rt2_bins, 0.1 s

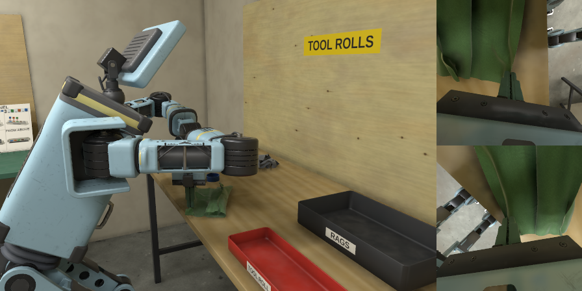R 349 -69 27, 0 1 -100, 89 -45 -1, 2. L 412 93 33, 0 0 -100, -88 47 0, 2. Base. Camera 11 -1136 501, 37 90 -24, 92 -39 -2

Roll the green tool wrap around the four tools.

0 129 127 132 128 128 128 245 130 127 134 128 128 128 254 128 128 128
